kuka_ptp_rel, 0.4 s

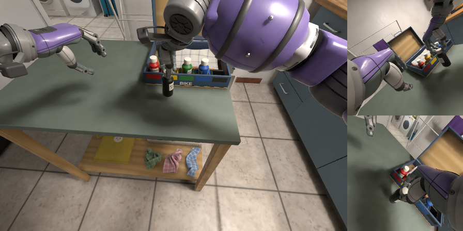R joints 116 18 -75 96 54 -81 53, 572 61 120, 0 0 -100, 92 38 0, 19, tips 15 30 124, 21 64 125, 4 64 126, -13 58 122. L joints 104 86 -69 123 70 -29 22, 539 255 167, 42 -21 -88, -79 40 -47, 44, tips 15 -17 125, 21 -76 125, 4 -76 126, -12 -77 121. Torso joints 323. Base. Head 5 52. Camera 189 7 396, 61 5 -79, 9 -100 0

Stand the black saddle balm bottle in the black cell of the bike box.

R: PTP_REL {A1 1.46, A2 5.58, A3 3.28, A4 2.56, A5 3.94, A6 -1.48, A7 -3.91}
R: GRIP(3.9)
R: SET_thumb({thumb_x 1.1, thumb_y 5.2, thumb_z -1.2})
R: SET_index({index_x -0.7, index_y -2.7, index_z -0.3})
R: SET_middle({middle_x -0.3, middle_y -1.4, middle_z 0.2})
